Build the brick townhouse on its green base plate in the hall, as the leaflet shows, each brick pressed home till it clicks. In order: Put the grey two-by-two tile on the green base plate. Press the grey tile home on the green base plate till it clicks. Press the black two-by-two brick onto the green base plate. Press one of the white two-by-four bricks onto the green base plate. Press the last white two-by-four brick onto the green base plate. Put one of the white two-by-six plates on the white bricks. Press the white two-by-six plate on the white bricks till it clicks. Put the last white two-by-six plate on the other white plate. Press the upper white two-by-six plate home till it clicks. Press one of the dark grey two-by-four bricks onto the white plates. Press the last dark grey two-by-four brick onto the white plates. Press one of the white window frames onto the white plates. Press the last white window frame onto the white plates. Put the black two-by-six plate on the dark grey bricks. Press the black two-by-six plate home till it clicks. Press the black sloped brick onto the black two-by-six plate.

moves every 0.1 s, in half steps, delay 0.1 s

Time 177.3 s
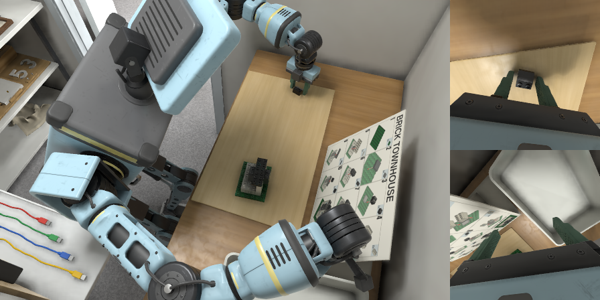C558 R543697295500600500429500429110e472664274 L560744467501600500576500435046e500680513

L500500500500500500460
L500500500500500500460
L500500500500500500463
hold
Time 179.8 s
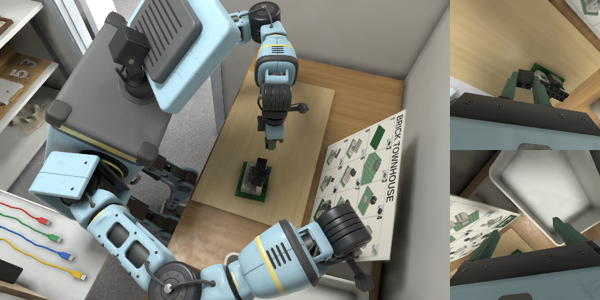C558 R543697295500600500429500429110e472663274 L526720391500600501502501400031e524668465

L464508422500530500500
L473512441498528499500
L485514468497518501500
L496506490
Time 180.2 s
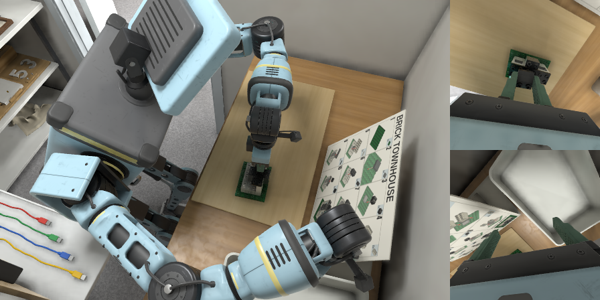C558 R543697295500600500429500429110e472664274 L517721371501600500478500403031e524668447

L500500500500500500500
hold
hold
hold
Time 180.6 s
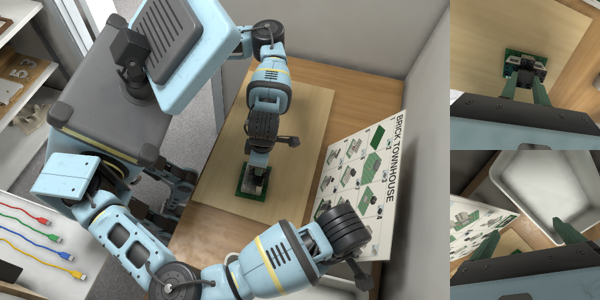C558 R543697295500600500429500429110e472664274 L517722370500600500475500403031e524669446

L503506499
L504512500
L503514499
L502510501
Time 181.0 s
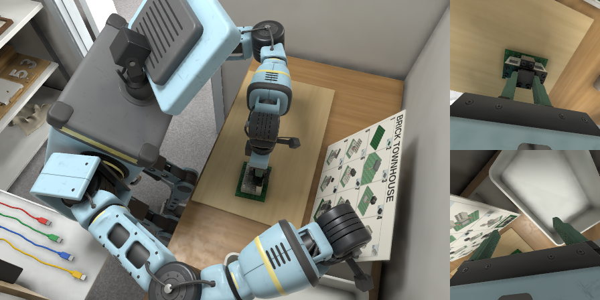C558 R543697295500600500429500429110e472664274 L517724370500600500475500403031e524669446

L500506500
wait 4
L500506500
L500510500
L500514500
L500518500
